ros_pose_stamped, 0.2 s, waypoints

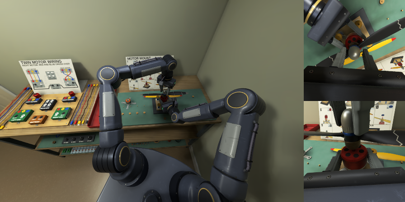R 545 114 115, 74 61 -26, 64 -77 0, 57. L 543 113 192, 0 0 -100, 21 98 0, 40. Base. Head 20 52. Camera 45 27 716, 58 21 -79, 35 -94 0
right_pose: {position: {x: 0.5453, y: 0.1139, z: 0.1149}, orientation: {x: -0.748, y: -0.269, z: -0.572, w: 0.204}}
right_gripper: {position: 0.0573}
left_pose: {position: {x: 0.5428, y: 0.1128, z: 0.1919}, orientation: {x: -0.106, y: -0.994, z: 0.000, w: 0.001}}
left_gripper: {position: 0.0399}
base: {forward: 0.0000, left: 0.0000, turn_left: 0.000}
head: {pan: 0.352, tilt: 0.901}

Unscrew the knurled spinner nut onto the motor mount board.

right_pose: {position: {x: 0.5453, y: 0.1140, z: 0.1147}, orientation: {x: -0.747, y: -0.267, z: -0.573, w: 0.203}}
right_gripper: {position: 0.0474}
left_pose: {position: {x: 0.5430, y: 0.1125, z: 0.1919}, orientation: {x: -0.100, y: -0.995, z: 0.001, w: 0.001}}
left_gripper: {position: 0.0000}
base: {forward: 0.0000, left: -0.0001, turn_left: -0.001}
head: {pan: 0.336, tilt: 0.898}
